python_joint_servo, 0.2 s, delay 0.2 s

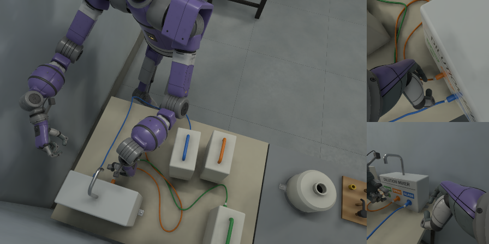R joints 68 16 -27 67 74 -53 -9, 642 -20 901, -4 63 -77, 88 38 26, 12, tips 18 28 106, 18 66 107, 7 43 74, -10 40 66. L joints 61 14 -7 81 27 -103 119, 603 190 862, 36 -69 -63, 15 -62 77, 12, tips 18 -28 106, 17 -66 108, 7 -43 74, -10 -40 66. Torso joints 433. Base. Camera 669 494 1840, -38 -17 -91, -51 86 5
right.servo_j([1.180, 0.282, -0.477, 1.171, 1.285, -0.923, -0.165])
right.gripper.move(0.012)
right.move_thumb(0.018, 0.028, 0.106)
right.move_index(0.018, 0.066, 0.107)
right.move_middle(0.007, 0.043, 0.074)
right.move_ring(-0.010, 0.040, 0.066)
left.servo_j([1.066, 0.252, -0.116, 1.418, 0.468, -1.792, 2.072])
left.gripper.move(0.012)
left.move_thumb(0.018, -0.028, 0.106)
left.move_index(0.017, -0.066, 0.108)
left.move_middle(0.007, -0.043, 0.074)
left.move_ring(-0.010, -0.040, 0.066)
torso.move(0.433)
base.move(0.000, 0.000, 0.000)

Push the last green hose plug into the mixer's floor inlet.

right.servo_j([1.157, 0.229, -0.371, 1.041, 1.547, -0.946, -0.682])
right.move_thumb(0.018, 0.027, 0.106)
right.move_index(0.018, 0.066, 0.108)
left.servo_j([0.922, 0.242, -0.251, 1.805, 0.287, -1.824, 2.177])
left.move_thumb(0.017, -0.028, 0.106)
left.move_middle(0.006, -0.043, 0.075)
left.move_ring(-0.010, -0.040, 0.065)
